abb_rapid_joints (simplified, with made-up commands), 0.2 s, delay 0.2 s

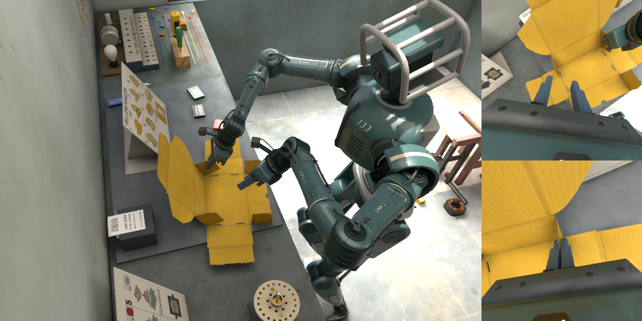R joints 88 27 -104 90 61 -65 72, 575 -102 76, 45 1 -89, 1 -100 0, 2. L joints 106 46 -97 129 63 -74 49, 461 116 238, 62 -14 -78, -54 -79 -29, 36. Torso joints 430. Base. Camera 545 846 1148, -6 -67 -74, -100 7 2
T_ROB_R: MoveAbsJ [87.5,27.4,-103.5,90.2,61.4,-64.7,71.8], v10, fine, tool0;
T_ROB_R: g_MoveTo 2.1;
T_ROB_L: MoveAbsJ [106.0,46.0,-97.5,129.1,63.3,-74.2,49.0], v10, fine, tool0;
T_ROB_L: g_MoveTo 35.8;
Set_torso [429.7];
Set_base [0.0,0.0,0.0];

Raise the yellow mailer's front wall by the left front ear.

T_ROB_R: MoveAbsJ [87.7,27.5,-103.5,90.5,61.3,-64.7,72.0], v10, fine, tool0;
T_ROB_R: g_MoveTo 0.1;
T_ROB_L: MoveAbsJ [87.7,35.1,-109.0,143.7,26.5,-101.2,102.9], v400, fine, tool0;
Set_torso [427.7];
